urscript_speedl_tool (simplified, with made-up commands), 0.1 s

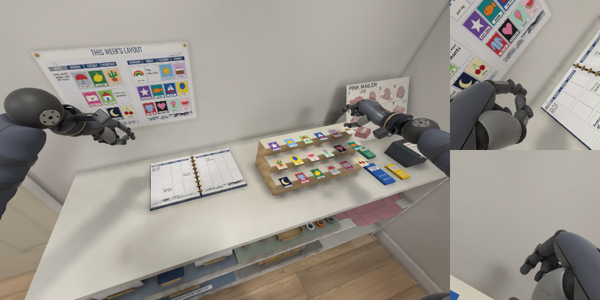R 471 366 595, -19 74 64, -22 -67 71, 21, tips 15 19 125, 15 67 126, 6 43 75, -10 40 66, -21 39 60. L -317 352 389, 0 100 1, -7 1 -100, 0, tips 33 -78 95, 29 -110 122, 6 -41 64, -10 -37 59, -22 -38 54. Base. Head -9 42. Camera 606, 0 67 74, 100 0 0

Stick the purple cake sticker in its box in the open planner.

right: speedl(in_tool([0.000, -0.054, 0.013, 0.00, 0.00, 0.00]), a=5)
right: rq_move(219)
right: set_thumb([0.000, 0.000, 0.000])
right: set_index([0.001, 0.011, 0.000])
right: set_middle([0.000, 0.000, 0.000])
right: set_ring([0.000, 0.000, 0.000])
right: set_little([0.000, 0.000, 0.000])
left: speedl(in_tool([0.149, -0.155, 0.100, 0.02, 0.08, 0.30]), a=5)
left: rq_move(255)
left: set_thumb([0.000, 0.000, 0.000])
left: set_index([0.000, 0.000, 0.000])
left: set_middle([0.000, 0.000, 0.000])
left: set_ring([0.000, 0.000, 0.000])
left: set_little([0.000, 0.000, 0.000])
set_base([0.000, 0.000, 0.00])
set_head([0.00, 0.00])
